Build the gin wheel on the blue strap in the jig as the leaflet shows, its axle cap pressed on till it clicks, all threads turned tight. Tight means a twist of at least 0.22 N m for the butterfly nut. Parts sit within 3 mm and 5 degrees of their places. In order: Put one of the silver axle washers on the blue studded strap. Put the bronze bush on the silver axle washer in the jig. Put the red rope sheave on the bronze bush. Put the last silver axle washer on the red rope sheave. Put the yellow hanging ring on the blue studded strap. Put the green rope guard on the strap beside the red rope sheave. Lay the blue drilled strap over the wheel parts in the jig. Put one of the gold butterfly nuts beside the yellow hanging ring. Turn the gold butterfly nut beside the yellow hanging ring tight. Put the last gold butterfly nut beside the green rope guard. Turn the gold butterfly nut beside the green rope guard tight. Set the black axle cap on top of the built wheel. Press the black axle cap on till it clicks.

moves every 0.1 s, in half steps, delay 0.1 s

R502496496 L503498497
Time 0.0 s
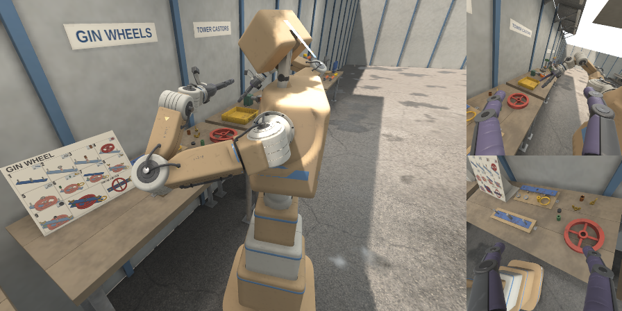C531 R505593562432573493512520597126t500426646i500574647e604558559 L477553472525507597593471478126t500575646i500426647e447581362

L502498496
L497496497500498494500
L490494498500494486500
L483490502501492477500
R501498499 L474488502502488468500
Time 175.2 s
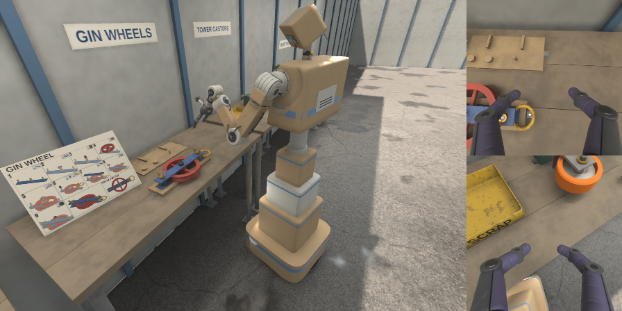C531 R575637688478584549591500541043t500469646i500529646e638620636 L441625558451584524544500590080t500549646i500452646e499624506

hold
hold
hold
hold
hold
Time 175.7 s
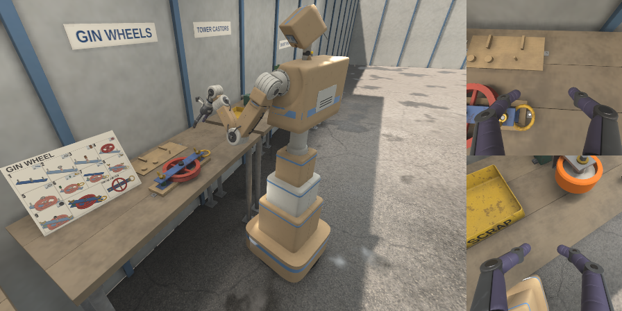C531 R575637688478584549591500541043t500469646i500529646e638620636 L441626558451584524544500590080t500549646i500452646e499624506

done
